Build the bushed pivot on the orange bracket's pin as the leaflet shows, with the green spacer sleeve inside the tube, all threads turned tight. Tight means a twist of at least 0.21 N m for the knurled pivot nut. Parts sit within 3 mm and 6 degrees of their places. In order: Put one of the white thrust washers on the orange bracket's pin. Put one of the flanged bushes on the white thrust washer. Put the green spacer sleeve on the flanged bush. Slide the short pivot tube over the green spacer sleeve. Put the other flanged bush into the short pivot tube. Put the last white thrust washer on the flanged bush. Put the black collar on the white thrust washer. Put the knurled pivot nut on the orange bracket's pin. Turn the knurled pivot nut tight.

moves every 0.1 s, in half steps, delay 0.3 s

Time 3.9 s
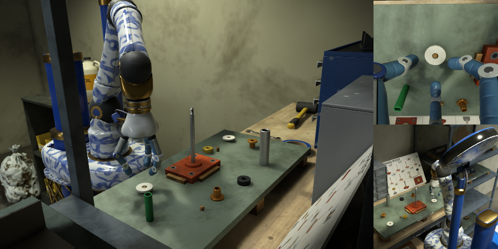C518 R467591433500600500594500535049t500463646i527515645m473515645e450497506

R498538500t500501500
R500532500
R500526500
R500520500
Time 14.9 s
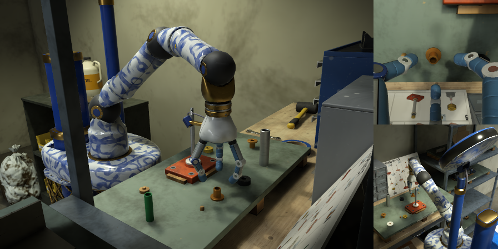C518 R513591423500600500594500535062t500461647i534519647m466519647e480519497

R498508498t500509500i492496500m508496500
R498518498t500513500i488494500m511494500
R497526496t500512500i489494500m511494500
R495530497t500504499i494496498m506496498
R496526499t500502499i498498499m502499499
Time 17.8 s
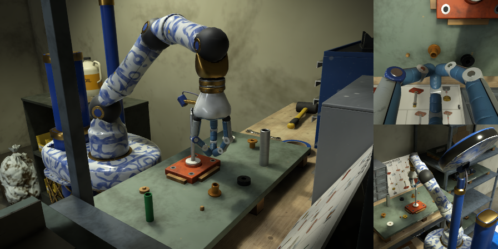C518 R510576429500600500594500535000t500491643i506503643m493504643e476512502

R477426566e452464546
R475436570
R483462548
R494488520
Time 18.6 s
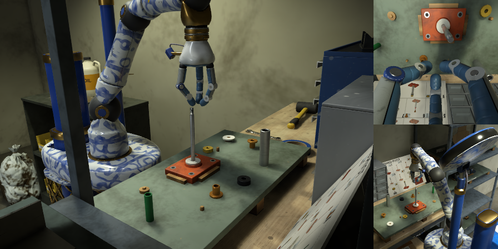C518 R503552450500600500594500535014t500485647i513508646m487507646e458498517

R512514469t500488500i510506500m490506500
R519532453t500484500i514508500m486508500
R521550443t500482500i516509500m484510500
R520568439t500487500i513507500m487508500
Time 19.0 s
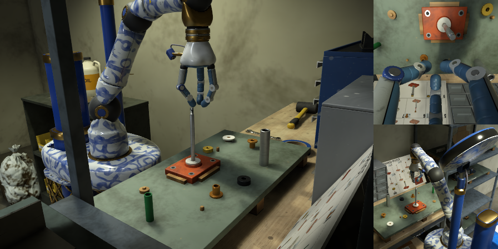C518 R504553448500600500594500535019t500482647i515509646m485508646e459499516

R519578443
R518584449m496502500
R518584456e537536472
R514584467e533534479
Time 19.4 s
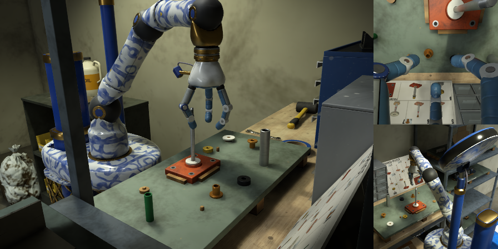C518 R508565436499600501594500535057t500463647i531518647m469518646e469506508

R509580476e524528485
R505564487e516520491
R503542493e510510498
R500520500
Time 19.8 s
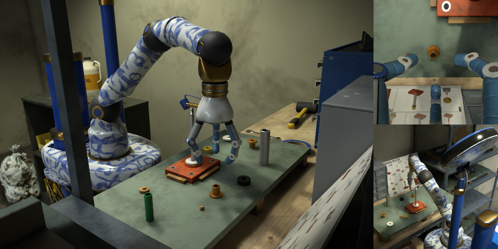C518 R511583427499600500594500535061t500461647i534519646m467519646e477514501

hold
R500500500
hold
R500502500t500503500i498499500m502499500
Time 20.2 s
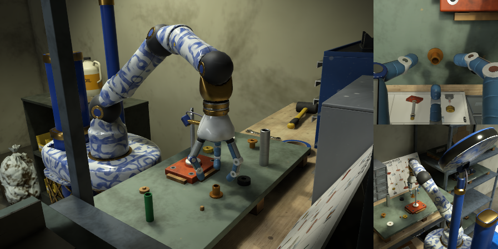C518 R512591426500600500594500535061t500461647i534519646m467519646e480517499

R500508500t500509500i493496500m507496500
R502516500t500513500i490494500m510494500
R502526498t500512500i490494500m510494500
R500530498t500506500i496498500m504498500
R500528500t500503500i496498500m504498500
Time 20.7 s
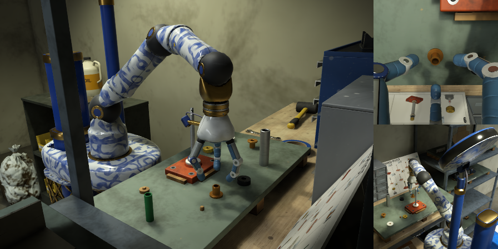C518 R512592425500600500594500535056t500465647i532518647m468518646e480517499

R500522500t500503499i497498499m503498499
R500518500t500506497i493496497m507496497
R500516500t500501500i499500500m500499500
R500510500t500502499i497498499m503498499
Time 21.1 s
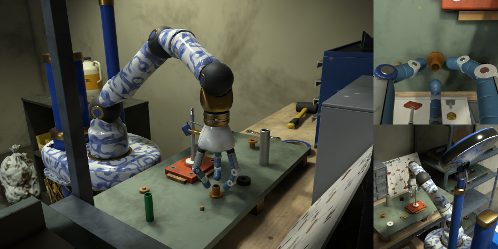C518 R512598425500600500594500535036t500476647i524513647m477514647e481518498

Rt500504499i494497498m505497498
R500500500t500498501i501500501m499501501
hold
Rt500499501i502501502m498501502
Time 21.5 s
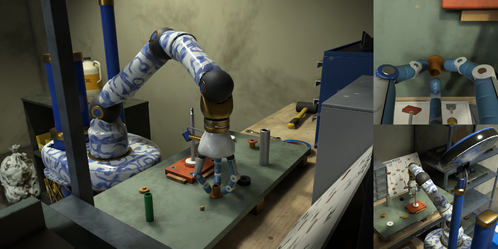C518 R512601425500600500594500535028t500479646i520511645m480511645e482519498

Rt500504500i497499501m502499501
hold
Rt500504500i496498500m504498500
Rt500503500i496497500m504498500
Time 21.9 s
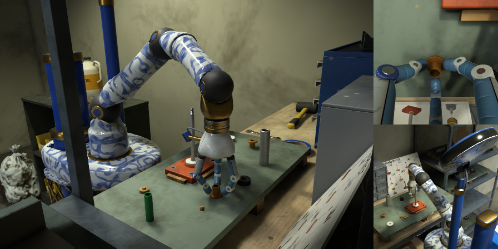C518 R512601425500600500594500535029t500478646i520511646m480511646e482519498

Rt500499500i499499500m501500500
Rt500503499i495497498m505497498
Rt500506498i492495496m507496497
R500496500t500504499i495497498m504497498
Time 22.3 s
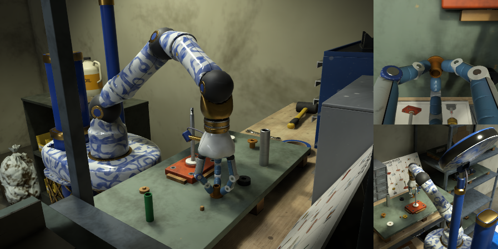C518 R512601425500600500594500535019t500483646i515509647m484509646e482519498

R500482500t500503499i496498498m504498498
R498464502t500504498i495497497m505497497
R496440509t500505498i494497497m506496497e488482513
R493422516i493496497e482474520
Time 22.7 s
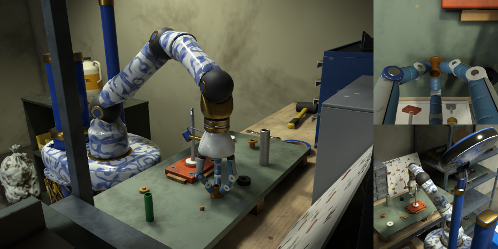C518 R512600425500600500594500535015t500484646i513507646m486508646e482519498

R491412526t500507497i493496496m507496496e475468526
R486408533i492495496m508495496e469464529
R486408540t500508496i491495495m509495495e466464531
R484410544e464464532
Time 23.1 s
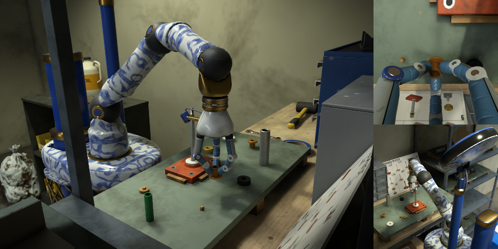C518 R511587428500600499594500535015t500484646i513507646m486508646e479515501

R481414549e462466532
R480420553
R478426562
R475434568
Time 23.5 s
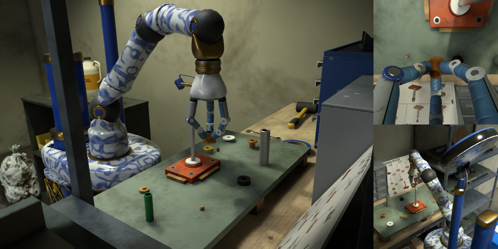C518 R508567436500600499594500535014t500485646i512508646m487508645e471507508

R472452573
R472472573
R477490558
R486502540
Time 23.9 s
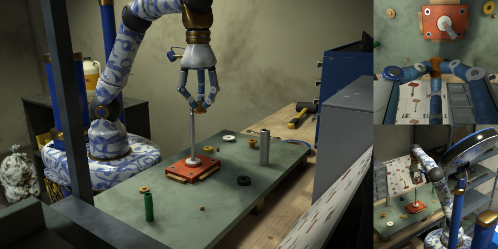C518 R503552450501600499594500535014t500485646i512508646m487508645e459499516

R494506522
hold
hold
hold
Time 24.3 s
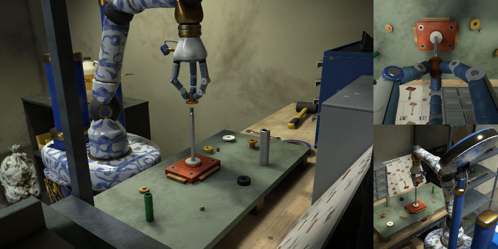C518 R499551461500600500594500535014t500485646i512508646m487508645e445493521

R500512498
R498522498
R500528498e501500506
R500530500e503500505
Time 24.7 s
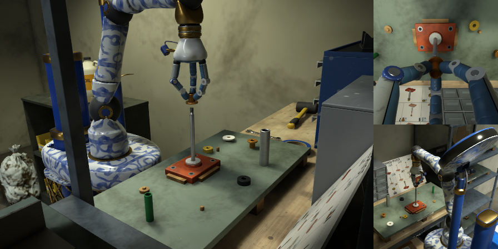C518 R499551461500600500594500535014t500485646i512508646m487508645e444493521

R500536500e503500504
R500542498500500498500e500500502
R498542498501500494500
R498538500504500487500
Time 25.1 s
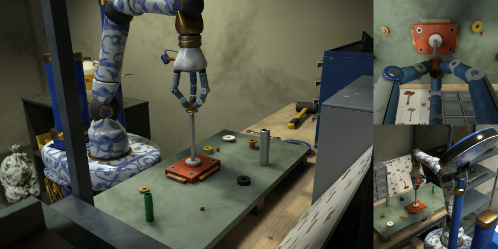C518 R499558461500600500594500535014t500485646i512508646m487508645e444493521

R496532499508500478500
R495528497511500471500
R493530497512500467500
R493530497512500467500
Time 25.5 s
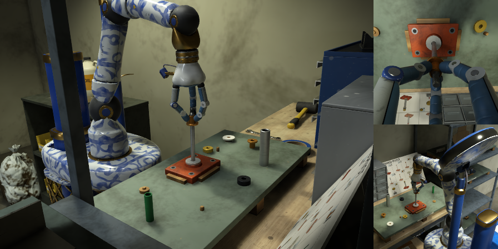C518 R498567461506600503593493535014t500485646i512508646m487508645e443493521

R495530497512500469500
R495532497512500469500
R495532497510500469500
R495534497509500474500t500505498i491493495m509492495
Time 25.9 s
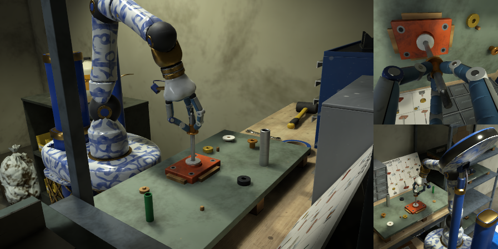C518 R498574461529595511589469533014t500486645i512508646m486509646e435491518

R497540496505500485500
R500546498
R500548498
R500546498t500504499i488493493m510494494e546512497
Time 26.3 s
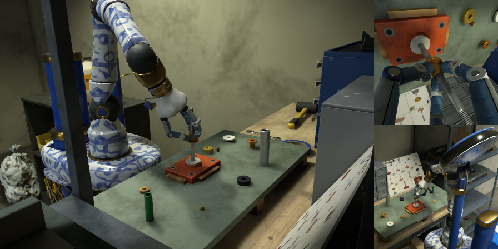C518 R497581461548586518581449530015t500487644i513509646m486509646e436492516

R500538500
R500526500
R500514500
Ri489494494m511495495
